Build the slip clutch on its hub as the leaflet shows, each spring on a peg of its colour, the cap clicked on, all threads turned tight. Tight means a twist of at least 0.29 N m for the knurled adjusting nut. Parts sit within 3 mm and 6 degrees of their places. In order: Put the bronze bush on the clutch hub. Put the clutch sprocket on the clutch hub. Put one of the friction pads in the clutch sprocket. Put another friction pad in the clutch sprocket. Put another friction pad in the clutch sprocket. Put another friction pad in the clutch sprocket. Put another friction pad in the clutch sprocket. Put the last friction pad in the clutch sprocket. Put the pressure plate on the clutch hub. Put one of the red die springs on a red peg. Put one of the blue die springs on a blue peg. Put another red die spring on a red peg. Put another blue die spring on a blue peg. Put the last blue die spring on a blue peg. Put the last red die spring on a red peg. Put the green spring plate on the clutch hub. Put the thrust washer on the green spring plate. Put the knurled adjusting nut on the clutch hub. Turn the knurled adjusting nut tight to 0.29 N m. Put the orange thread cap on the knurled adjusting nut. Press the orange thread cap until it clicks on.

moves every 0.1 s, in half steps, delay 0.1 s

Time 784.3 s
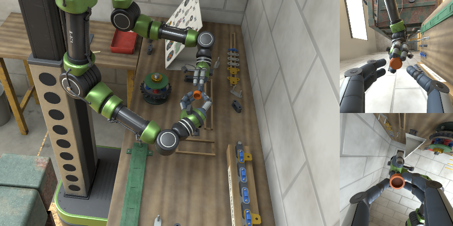C546 R538702470520505598410542516024t500479645i512520646m488521646e439677454 L539703480481495402514599492044t500531645i512470646m488470646e465678557

R504502495 L504504495
R507504495 L507504495
hold
hold
L502502497
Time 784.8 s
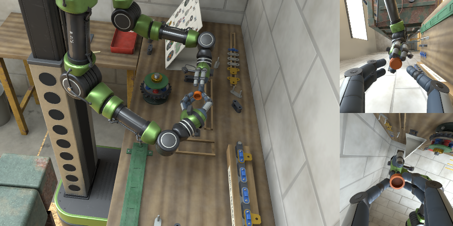C546 R538702469520505598411542516024t500479645i512520646m488521646e440677454 L540703480481495402514599492044t500531645i512470646m488470646e466677557

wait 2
L499502489
L498500480
L497500475
L497500472
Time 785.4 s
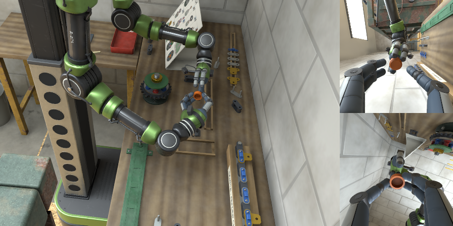C546 R538702469520505598411542516024t500479645i512520646m488521646e440677454 L540703478481495402514599492044t500531645i512470646m488470646e466677557

L498500473
L499500476
hold
hold
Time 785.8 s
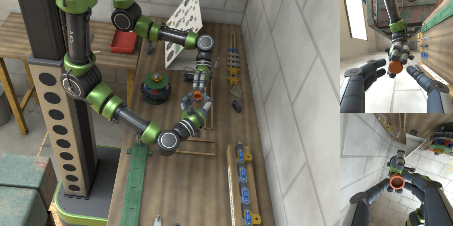C546 R538702469520505598411542516024t500479645i512520646m488521646e440677454 L539703474481495402514599492044t500531645i512470646m488470646e466677556

L501502496
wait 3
L502502497500500497500t500496500i500504500m500503500
L502502497499500494500m500504500
L502502497499500494500t500496500i500504500
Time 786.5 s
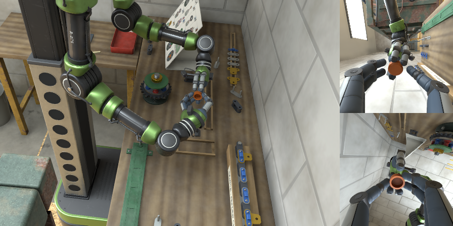C546 R538702469520505598411542516024t500479645i512520646m488521646e440677454 L539703474481495402514599492042t500530645i512471646m488470646e466677556

Lt500496500i500504500m500504500
Lt500496500i500504500m500504500
L501500498t500496500i500504500m500504500
Lt500496500i500504500m500504500
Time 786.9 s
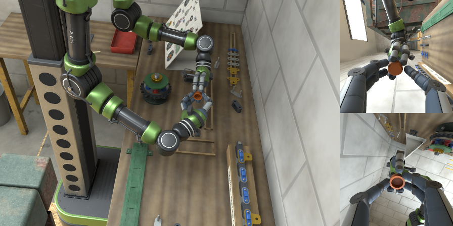C546 R538702469520505598411542516024t500479645i512520646m488521646e440677454 L539703474480495402517598491031t500524645i512477646m488476646e466677556

Lt500496500i500504500m500504500
Lt500501500i500504500m500504500
Li500499500m500501500
Lt500496499i500502500m500501500
Lt500491498i500504499m500503499
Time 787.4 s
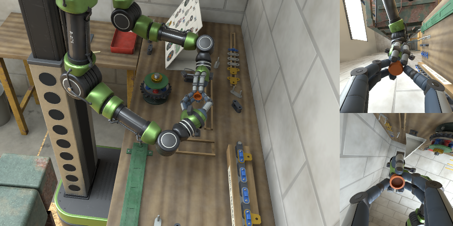C546 R538702469520505598411542516024t500479645i512520646m488521646e440677454 L539703474480495402517598491027t500523645i512479647m488479646e466677556

Rt500503499i500498499m500497499 Lt500489497i500508498m500506498
Rt500501500i500499500m500499500 Lt500491497m500507498
Rt500498500i500501500m500502500 Lt500491497i500509497m500508497
Rt500497500i500503500m500503500 Lm500508498
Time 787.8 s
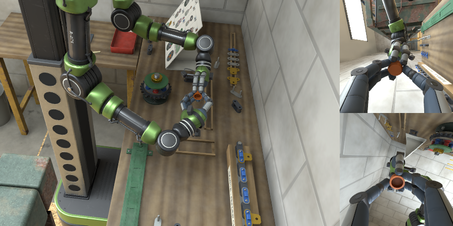C546 R538702469520505598411542516026t500478646i512521646m488522647e440677454 L539703474480495402517598491023t500520645i512480647m488479646e466677556

Rt500496500i500504500m500504500
Rt500492500i500508500m500508500
Rm500506500
hold
